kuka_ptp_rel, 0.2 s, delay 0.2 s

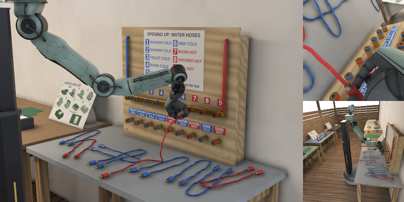R joints 45 44 61 34 -100 -137, 639 -404 217, 47 -27 -84, 6 96 -28, 4, tips 22 40 128, 25 71 130, 8 54 76, -14 52 67. Torso joints 755. Base. Camera -799 -1576 683, 71 68 -20, 69 -72 -1

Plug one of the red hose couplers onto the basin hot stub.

GRIP(0.0)
